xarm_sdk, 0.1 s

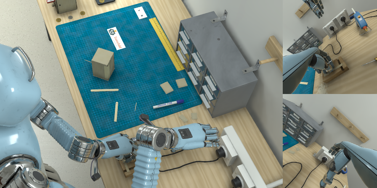R 590 -147 211, 0 0 -100, 100 0 0, 108, tips 16 23 126, 25 155 127, 7 155 127, -11 156 122, -28 156 103. L 389 -54 40, -7 -1 -100, -99 -9 7, 0, tips 16 -85 125, 25 -95 127, 7 -97 127, -11 -91 122, -27 -94 107. Camera 178 -633 1484, 22 48 -85, 93 -37 3
right.set_servo_cartesian([590.4, -146.8, 211.4, -179.9, 0.0, 90.0])
right.set_gripper_position(850)
right.move_thumb(16.1, 22.8, 126.3)
right.move_index(24.9, 155.3, 127.3)
right.move_middle(6.5, 155.1, 127.3)
right.move_ring(-11.4, 155.8, 122.5)
right.move_little(-28.0, 155.9, 103.0)
left.set_servo_cartesian([388.7, -53.8, 40.3, 176.0, 0.0, -84.8])
left.set_gripper_position(0)
left.move_thumb(16.4, -84.7, 124.6)
left.move_index(24.8, -94.5, 126.9)
left.move_middle(6.8, -96.8, 127.1)
left.move_ring(-11.2, -91.4, 122.4)
left.move_little(-27.5, -94.3, 106.5)

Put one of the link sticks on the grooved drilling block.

right.set_servo_cartesian([590.4, -146.7, 211.4, -180.0, 0.0, 90.0])
left.set_servo_cartesian([388.7, -53.8, 40.4, 176.0, 0.0, -84.8])
left.move_thumb(16.4, -81.7, 125.1)
left.move_index(24.3, -97.0, 126.4)
left.move_middle(6.8, -97.9, 126.6)
left.move_ring(-11.2, -97.4, 122.4)
left.move_little(-27.5, -99.8, 106.5)
